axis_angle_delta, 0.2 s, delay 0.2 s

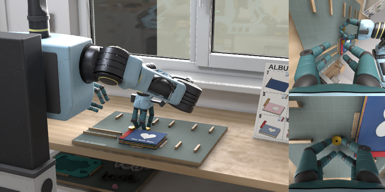R 464 -149 833, 0 8 -100, -100 0 0, 20, tips 19 -19 131, 19 18 131, -19 8 128, -19 -8 128. L 427 13 916, 3 -78 -62, -3 -62 78, 31, tips 19 23 131, 19 -24 131, -19 -24 131, -19 24 131. Base. Camera -1130 -885 1513, 87 40 -30, 41 -91 -1

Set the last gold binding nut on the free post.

right position: 0.0 0.0 1.2; rotation: 0.00 -0.20 0.98 1.5; gripper: 0.5; thumb: 0.0 0.5 -0.1; index: 0.0 -0.7 -0.3; middle: 0.0 0.2 0.1; ring: 0.0 -0.4 0.1
left position: 0.0 0.0 0.0; gripper: 3.1; thumb: 0.0 0.1 0.0; index: 0.0 0.0 0.0; middle: 0.0 -0.1 0.0; ring: 0.0 0.0 0.0
base: 0.0 0.0 0.0
